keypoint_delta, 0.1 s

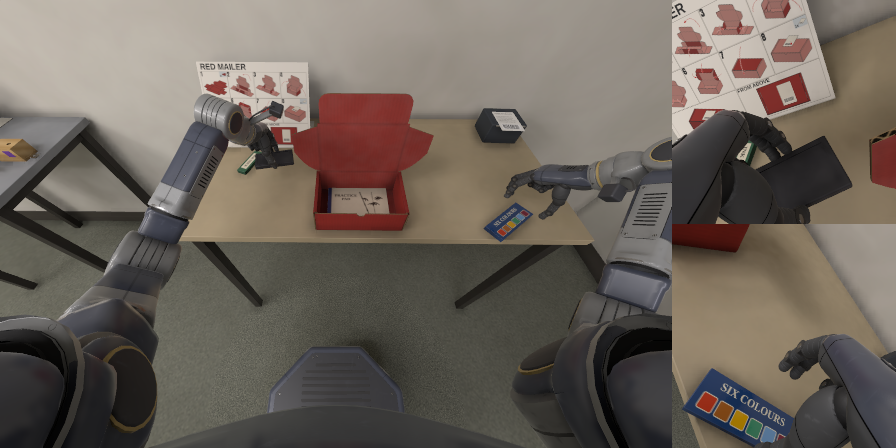R 490 471 392, 0 100 0, -58 0 82, 75, tips 15 2 124, 23 92 126, 6 92 126, -10 40 66, -21 39 60. L -181 453 554, 24 97 5, 19 1 -98, 53, tips 15 -14 124, 23 -81 125, 6 -82 125, -10 -43 56, -22 -42 51. Base. Head 0 55. Camera 1318, 0 82 57, 100 0 0

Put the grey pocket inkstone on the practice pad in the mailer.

R500500500503500497498500504t500500500i500500500m500500500r500500499l500500499 L500486455496500511505501483t501482497i499509499m499508498r500501500l501501501 B500500500
